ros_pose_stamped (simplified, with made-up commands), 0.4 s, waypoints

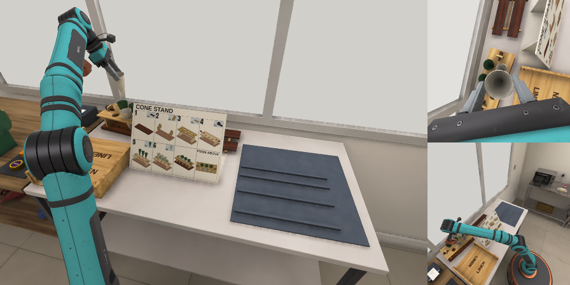R 803 308 342, 26 -33 -91, -90 -43 -11, 55. Camera -16 -319 700, 77 18 -61, 24 -97 1
pose: {position: {x: 0.8031, y: 0.3085, z: 0.3422}, orientation: {x: 0.819, y: -0.531, z: 0.205, w: 0.069}}
gripper: {position: 0.0549}

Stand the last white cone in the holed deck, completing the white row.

pose: {position: {x: 0.8565, y: 0.4279, z: 0.2229}, orientation: {x: 0.919, y: -0.341, z: 0.183, w: 0.070}}
gripper: {position: 0.0511}
